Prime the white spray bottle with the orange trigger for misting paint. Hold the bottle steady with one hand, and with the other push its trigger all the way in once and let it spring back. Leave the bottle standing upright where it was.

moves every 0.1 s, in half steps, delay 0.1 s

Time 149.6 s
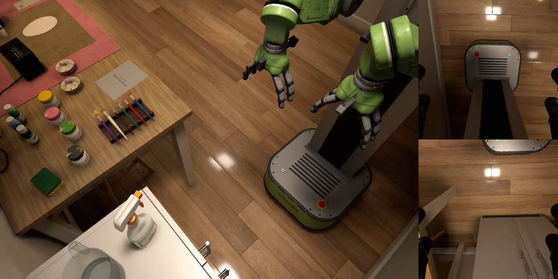C560 R535666392500600500565500424126t518426647i518574647m482574647r482426647e589627441 L577656351500600500435500576126t518574647i518426647m482426647r482574647e649621360

hold
R496494496498500501500t500506500i500494500m500494500r500506500 L496498497499500503500
R489484487497498504500t500512500i500489500m500489500r500511500 L487496491496500504500
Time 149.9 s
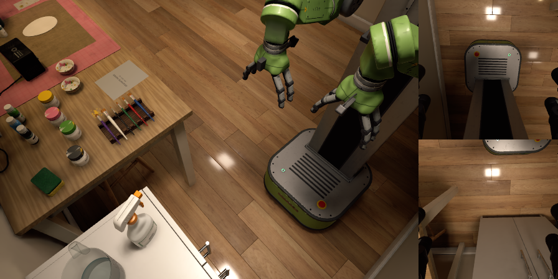C560 R535666391500600499565500424126t518428647i518572647m482572647r482428647e589627440 L577656351499600500435500576126t518574647i518426647m482426647r482574647e648621360

R472468471495498507500t500511500i500489500m500489500r500511500 L468490480487498511500
R455452453492496511500t500509499i500490499m500490499r500510499 L448486468480498519500
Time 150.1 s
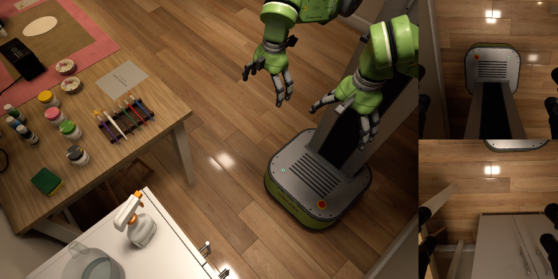C560 R533664390498600498566500425114t518435647i518565647m482565647r482435647e588626440 L575655349498600497435500576126t518574647i518426647m482426647r482574647e648621360

R443440443488494512500t500506500i500489500m500489500r500511500 L437484458478498524500
R442436442488494512500t500505500i500489500m500489500r500511500 L433482455478498524500
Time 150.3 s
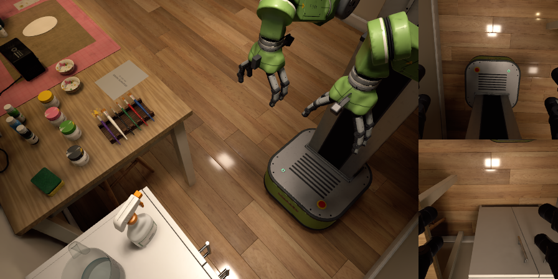C560 R528658384494600495567500426103t518440647i518559647m482559647r482441647e584625436 L569654345490599490434501575126t518574647i518426647m482426647r482574647e645624360

R442436442488496512500t500505500i500489500m500489500r500511500 L434482457477498525500e471520496
R444436441487496513500t500507500i500496500m500496500r500504500e472490474 L433482459475498526500e472522498
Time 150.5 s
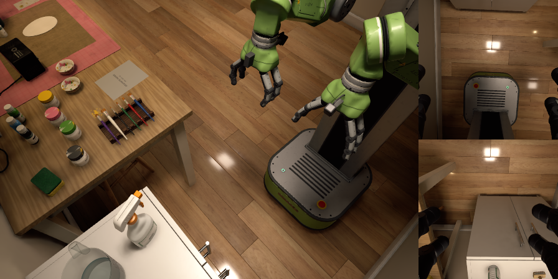C560 R521651377490599491569500427093t518443647i518552647m482552647r482448647e579624431 L561652340482597482433501574126t518574647i518426647m482426647r482574647e641628359

R444436441487494515500t500508500i500496500m500496500r500504500 L434482461477498525500
R442436442489494514500t500503500i500499500m500499500r500501500 L433480464477498525500
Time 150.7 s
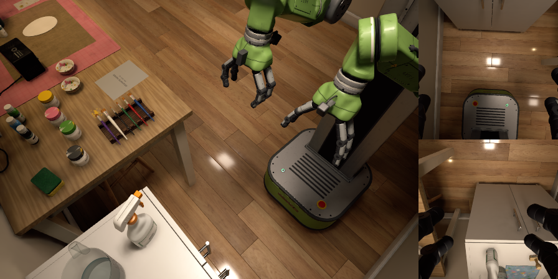C560 R514645371485598486570500428085t518448647i518549647m482549647r482451647e574621427 L553650335474593473432502574126t518574647i518426647m482426647r482574647e637629359

R439438441487494513500t500505500i500485499m500485499r500515499 L430482466477498525500
R439444441485494514500t500499500i500498500m500498500r500502500 L428484467475498526500
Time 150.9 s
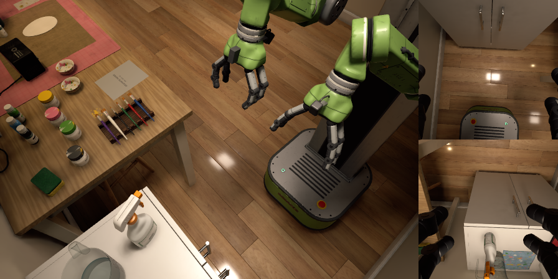C560 R506637362480596480572500430078t518451647i518545647m482545647r482455647e566617419 L544648330465586464431502573126t518574647i518426647m482426647r482574647e632633359

R439444439486496516500t500502500i500497500m500497500r500503500 L426484467476498528500
R439446439486496516500t500502500i500505500m500505500r500495500 L425484470478498527500
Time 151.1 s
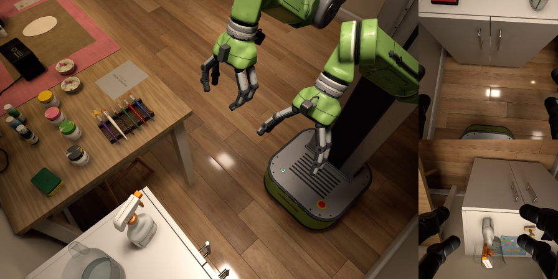C560 R501632357477594477573501431074t518451647i518542647m482542647r482458647e563617416 L537646327459581458431503572126t518574647i518426647m482426647r482574647e630634359

R439448436486494516500 L426482472477498525500
R438450437486494516500i500503500m500503500r500497500 L424482473475498526500
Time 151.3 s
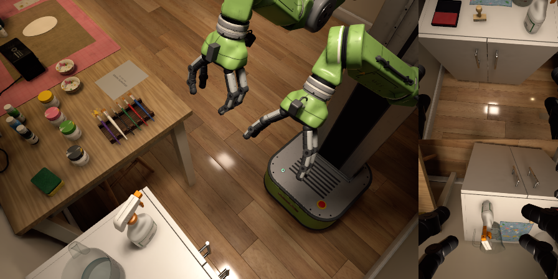C560 R492625348472591470574501433075t518453647i518544647m482544647r482456647e555614409 L527644323451571449429502571126t518574647i518426647m482426647r482574647e624637359

R437452435486494516500 L421484475475498526500
R434454434486494516500 L420486477477498525500
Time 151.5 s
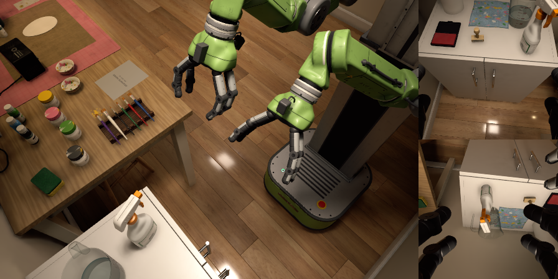C560 R485620341468588466576502435076t518454647i518545647m482545647r482455647e550612404 L518642319446562443429502570126t518574647i518426647m482426647r482574647e621638359

R434458434486494516500 L418486478477498525500
R434460434484494517500 L416486479475500526500
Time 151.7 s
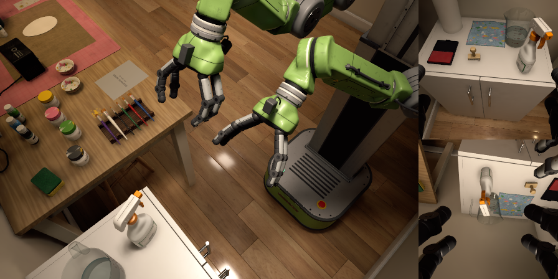C560 R480616336465586462577503436076t518454647i518545647m482545647r482454647e547611401 L511641317443554439428502569126t518574647i518426647m482426647r482574647e618638359

R435460432484494517500 L414484480475500526500
R435462432484494517500 L415484482477500525500
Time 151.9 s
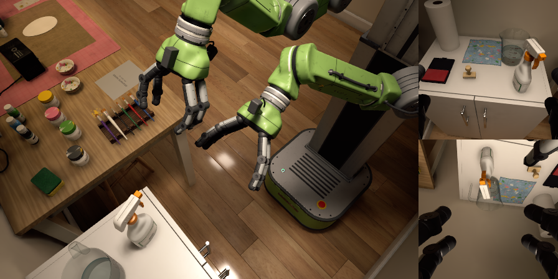C560 R472612328461581457578504438076t518454647i518546647m482546647r482454647e542609397 L501639315439543434427502569126t518574647i518426647m482426647r482574647e614638359

R439466436486494516500 L420486484478500524500
R446470444487496515500 L430488485479500521500
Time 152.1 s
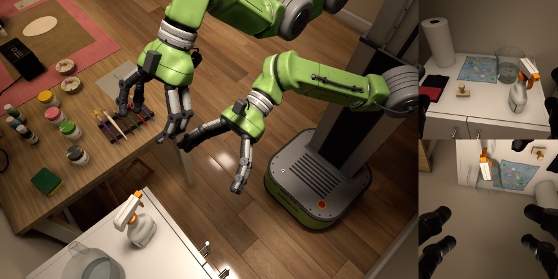C560 R465608321458577452579505439076t518454647i518546647m482546647r482454647e538606393 L492637312436532430427501568126t518574647i518426647m482426647r482574647e608637359

R459476458488496512500 L448492490484500517500
R475484472491498509500 L468494494490500512500
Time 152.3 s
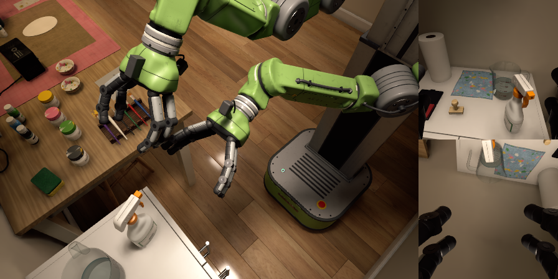C560 R459605315455573449580507440076t518454647i518546647m482546647r482454647e535603390 L484635311434523428426501568126t518574647i518426647m482426647r482574647e603636359

R489492487 L486496498495500507500
L497496499
